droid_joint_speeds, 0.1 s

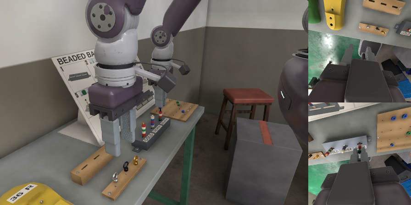R joints -16 39 31 75 0 34 16, 489 -64 99, 0 0 -100, 0 -100 0, 11. L joints 13 20 31 100 0 28 -13, 416 269 159, 1 0 -100, 0 -100 0, 40. Torso joints 759. Base. Camera 206 540 389, 42 -82 -40, -89 -46 1

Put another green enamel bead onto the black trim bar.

[-0.01, 0.00, 0.02, 0.02, 0.00, -0.04, 0.01, 1.00, 0.00, 0.00, 0.00, 0.00, 0.00, 0.00, 0.00, 0.58, 0.000, 0.000, 0.000, 0.00]
